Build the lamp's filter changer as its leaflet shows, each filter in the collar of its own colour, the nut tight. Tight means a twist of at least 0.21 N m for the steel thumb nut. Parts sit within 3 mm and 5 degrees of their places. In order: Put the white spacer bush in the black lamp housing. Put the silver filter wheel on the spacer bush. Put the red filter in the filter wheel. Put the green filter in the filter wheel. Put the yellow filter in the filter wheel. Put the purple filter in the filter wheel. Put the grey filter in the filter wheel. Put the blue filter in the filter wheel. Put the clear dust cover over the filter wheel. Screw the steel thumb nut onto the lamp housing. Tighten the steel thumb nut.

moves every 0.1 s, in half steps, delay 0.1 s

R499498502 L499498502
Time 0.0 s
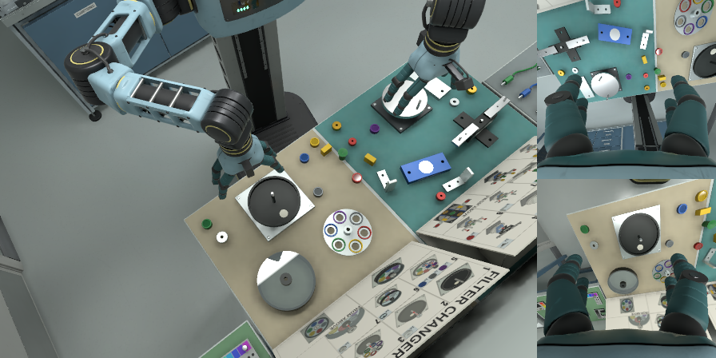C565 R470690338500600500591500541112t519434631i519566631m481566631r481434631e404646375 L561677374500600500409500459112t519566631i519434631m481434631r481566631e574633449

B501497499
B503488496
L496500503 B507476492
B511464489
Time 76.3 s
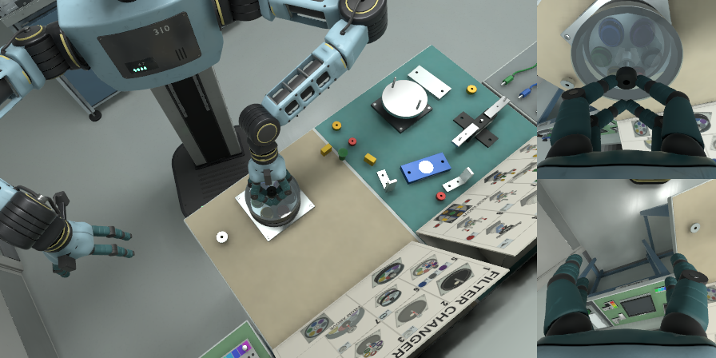C565 R394690297500600500596500527112t519434631i519566631m481566631r481434631e334645344 L480726339503594466599500510020t519518630i519482630m481495626r481505626e533655408

hold
hold
L499514502
L499526502t500484494i500525489m500513493r500487493
L499528502t500495498i500509497m500504498r500496498
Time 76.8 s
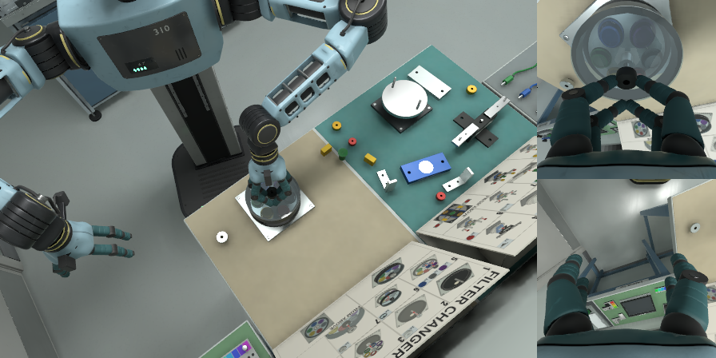C565 R394690297500600500596500527112t519434631i519566631m481566631r481434631e334645344 L480728339503594466599500510020t519518630i519482630m481495626r481505626e533656408

L498520504t500501500i500499500m500499500r500501500
Lt500503500i500497500m500497500r500503500
Lt500505500i500495500m500495500r500505500
Lt500509500i500492500m500486502r500514502
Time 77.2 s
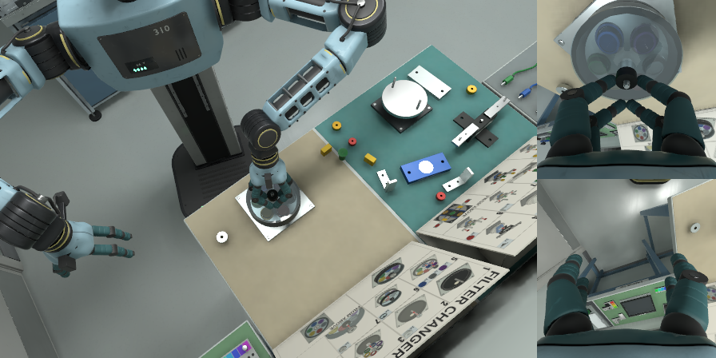C565 R394690297500600500596500527112t519434631i519566631m481566631r481434631e334645344 L480731339503594466599500510027t519521630i519479631m481492627r481508627e532657407

Lm500485503r500515503
Lt500503500i500497500m500486503r500514503
Lm500491502r500509502
L499486502m500495502r500506502
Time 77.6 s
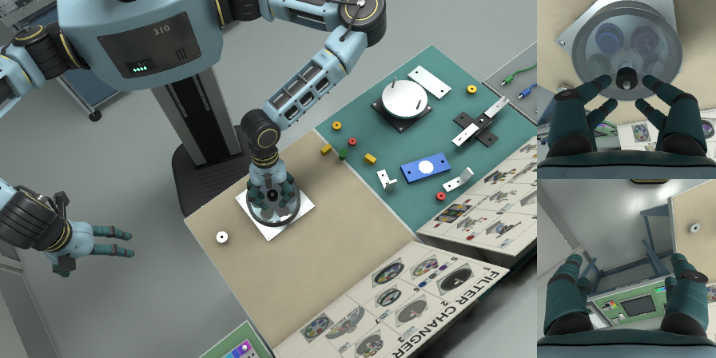C565 R394690297500600500596500527112t519434631i519566631m481566631r481434631e334645344 L480731339503594466599500510039t519528631i519473631m481478630r481522630e532657407

L500466500501498498500m500497501
L486452489507492499500t500499501e486474478
L458454467515484501500e460472436
L429474444522478504500e432476401
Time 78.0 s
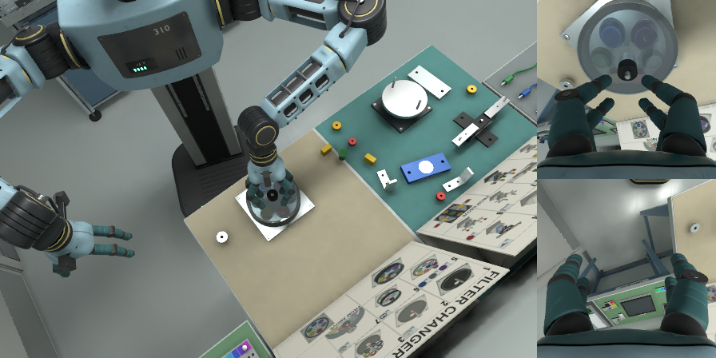C565 R395689298500600500596500527112t519434631i519566631m481566631r481434631e334645344 L478725337504595469599500514037t519527631i519473631m481474631r481526631e530654404

L410500430526474506500
L399524424528472507500
L398538426525472508500
L404546432522474509500
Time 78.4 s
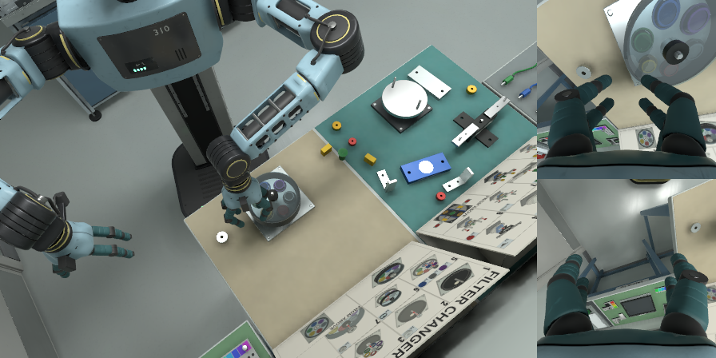C565 R394690297500600500596500527112t519434631i519566631m481566631r481434631e334645344 L464726327505599484596499527037t519526631i519473631m481474631r481526631e519653389

L416550439520476510500
L434546453515480510500
L458538468512484508500
L477526484506488505500
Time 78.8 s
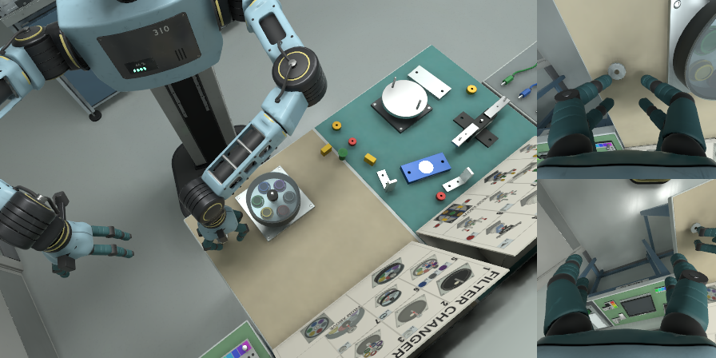C565 R394690297500600500596500527112t519434631i519566631m481566631r481434631e334645344 L450734317502600498592499540037t519526631i519473631m481474631r481526631e500661376

L492514494503494504500
hold
hold
hold
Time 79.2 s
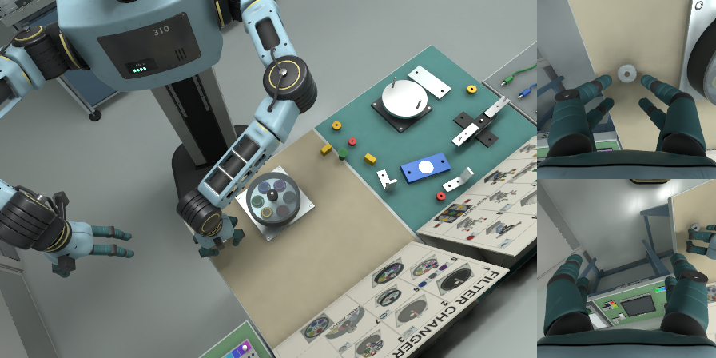C565 R394690297500600500596500527112t519434631i519566631m481566631r481434631e334645344 L448737315500600500590500544037t519526631i519473631m481474631r481526631e495664374

hold
hold
L504498502
hold
L504498502
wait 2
L501512503
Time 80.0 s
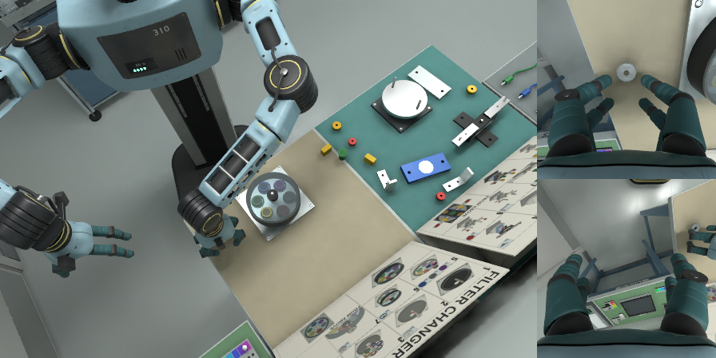C565 R394690297500600500596500527112t519434631i519566631m481566631r481434631e334645344 L449737315500600500590500544037t519526631i519473631m481474631r481526631e495664374

L500526504
L500534504
L500530504t500494500i500504500m500504500r500495500
L501522503
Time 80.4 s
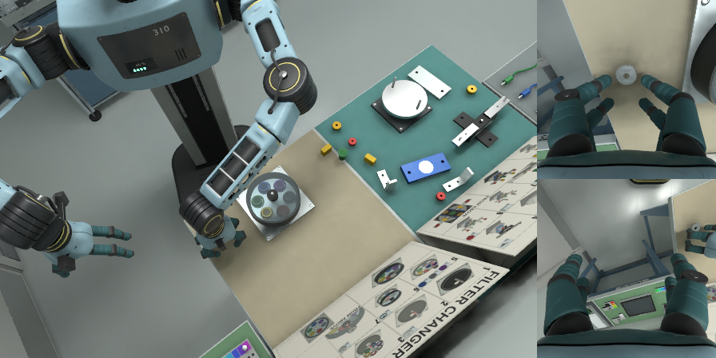C565 R394690297500600500596500527112t519434631i519566631m481566631r481434631e334645344 L449740315500600500590500544037t519526631i519473631m481474631r481526631e495666374

L501516503t500494500i500505500m500504500r500495500
Lt500495500i500504500m500504500r500495500
Lt500499499i500504500m500504500r500495500
Li500499500m500504500
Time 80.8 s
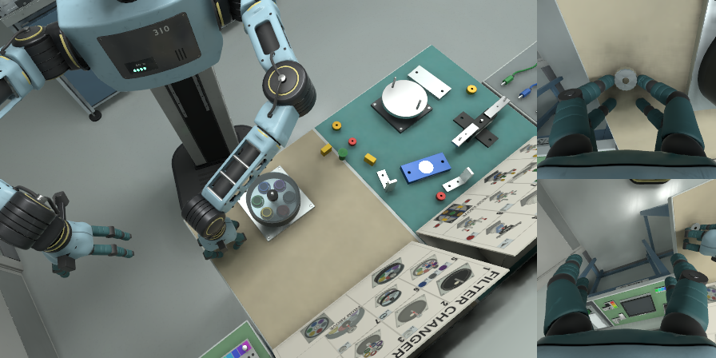C565 R394690297500600500596500527112t519434631i519566631m481566631r481434631e334645344 L449743315500600500590500544027t519520632i519477631m481478631r481521631e494667374

Lt500494498i500507498m500505498r500494498
Lt500489497i500514496m500511496r500488495
Lt500485495i500521492m500517493r500483492
Lm500514495r500486494
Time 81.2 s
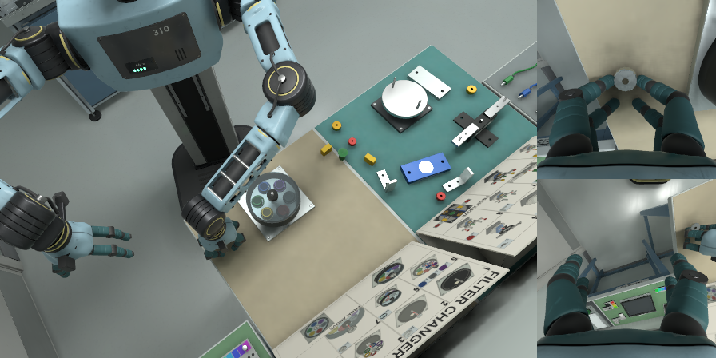C565 R394690297500600500596500527112t519434631i519566631m481566631r481434631e334645344 L449744315500600500590500544024t519518631i519478631m481486629r481512629e494667374

Li500521492
L500498504
Li500520493r500496499
hold
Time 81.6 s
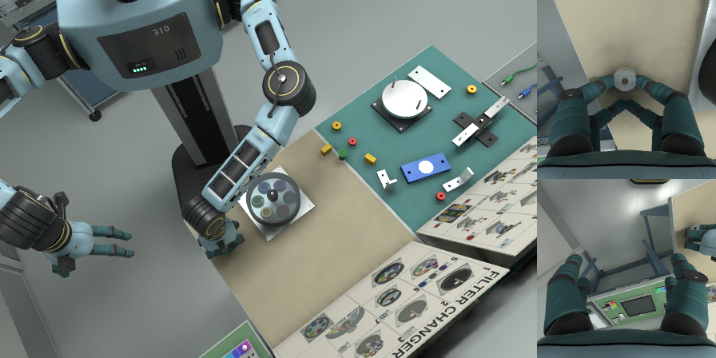C565 R394690297500600500596500527112t519434631i519566631m481566631r481434631e334645344 L449744315500600500590500544024t519518631i519478631m481493626r481505626e495667374

Lt500488496i500519493m500503499r500497499
Li500519494
Lt500489497i500518494m500502499r500498499
Lt500490497i500517494m500501499r500499499
L503488504i500516495
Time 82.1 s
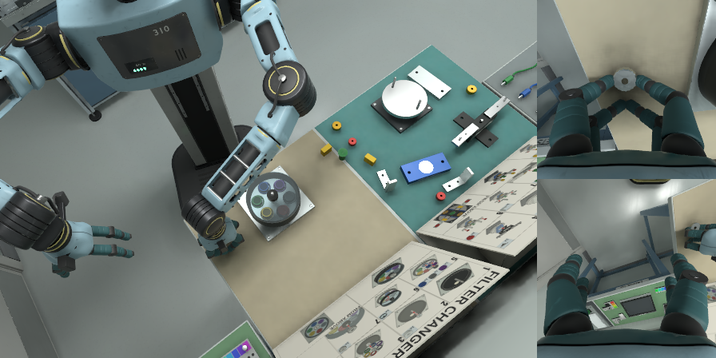C565 R394690297500600500596500527112t519434631i519566631m481566631r481434631e334645344 L449744316500600500590500544024t519518631i519478631m481493627r481506627e495667374

L505468507t500491497i500515495m500499500r500501500
L519444516t500492498i500514496m500499501r500501501
L539428530500498500500
L562424546500496500500t500491497i500516495m500501500
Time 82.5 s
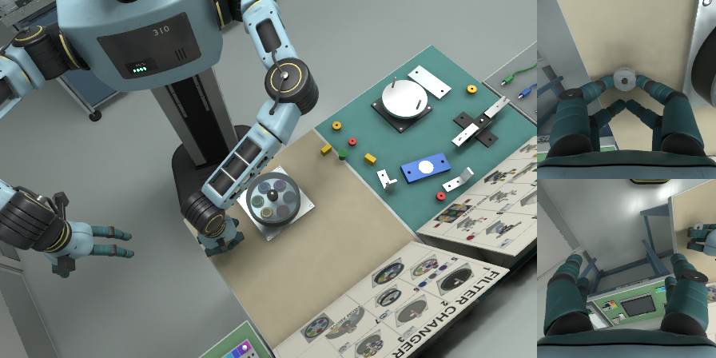C565 R394690297500600500596500527112t519434631i519566631m481566631r481434631e334645344 L449740316500600500590500544024t519518631i519478631m481492627r481507627e497665374

L584430561t500491497i500514496m500501500
L597442571500494500500t500493498i500512497m500498501r500502501
L603454576t500494498i500510497m500496501r500503501e594470577
L599468575503494499500i500509497m500495501r500504501e582476578
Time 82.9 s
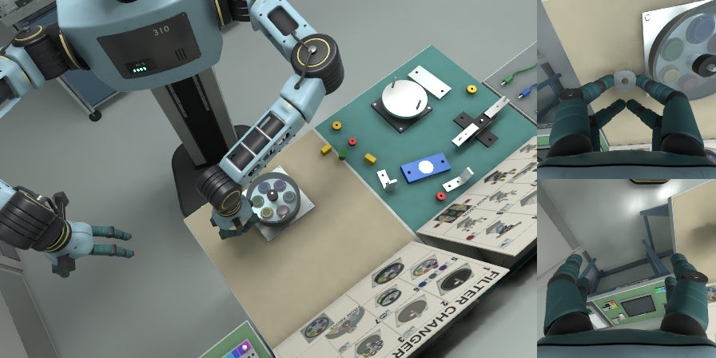C565 R394690297500600500596500527112t519434631i519566631m481566631r481434631e334645344 L462728325500600499589501545024t519518631i519478631m481491628r481507627e511658382

L593480569t500495499i500509498r500504502e572486577
L577492557503496499500i500511497r500502501e554494564
L557502543503496499500t500492498i500515496m500504499r500497499
L533508527t500491497i500515495r500495498
